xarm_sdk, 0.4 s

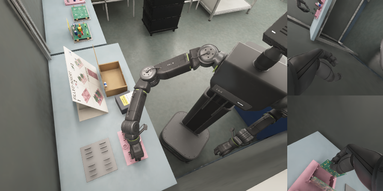R 593 -195 951, 2 8 -100, 51 85 8, 0, tips 13 33 104, 18 42 105, 3 44 105, -11 44 102, -23 40 92. L 224 187 818, 10 26 -96, -81 58 7, 28, tips 12 -19 105, 19 -59 105, 6 -60 105, -8 -33 55, -18 -33 50. Base. Camera 728 -132 1839, -43 -28 -86, -63 77 7
right.set_servo_cartesian([593.4, -195.4, 950.6, 175.3, -1.4, 149.0])
right.set_gripper_position(0)
right.move_thumb(13.0, 32.7, 103.8)
right.move_index(18.4, 41.9, 105.5)
right.move_middle(2.9, 43.8, 104.9)
right.move_ring(-10.7, 44.1, 102.0)
right.move_little(-22.8, 39.9, 92.1)
left.set_servo_cartesian([224.0, 186.9, 817.6, 176.0, 15.7, -126.5])
left.set_gripper_position(290)
left.move_thumb(12.1, -19.3, 104.7)
left.move_index(19.5, -59.0, 104.8)
left.move_middle(5.7, -59.7, 105.0)
left.move_ring(-8.4, -33.5, 55.1)
left.move_little(-18.0, -32.9, 50.1)
base.move(0.0, 0.0, 0.0)

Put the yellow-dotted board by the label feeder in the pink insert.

right.set_servo_cartesian([592.9, -196.4, 929.3, 174.7, -1.1, 149.1])
right.move_thumb(14.7, 43.6, 99.8)
right.move_index(17.1, 34.5, 102.8)
right.move_middle(3.9, 42.8, 104.0)
right.move_ring(-9.9, 43.2, 101.2)
right.move_little(-22.7, 39.9, 92.2)
left.set_servo_cartesian([224.1, 187.0, 817.5, 176.0, 15.7, -126.5])
left.set_gripper_position(284)
left.move_thumb(11.9, -19.3, 104.7)
left.move_index(19.4, -58.7, 104.8)
left.move_ring(-8.5, -33.4, 55.0)
left.move_little(-17.9, -32.9, 49.5)
base.move(-0.1, 0.3, 0.0)
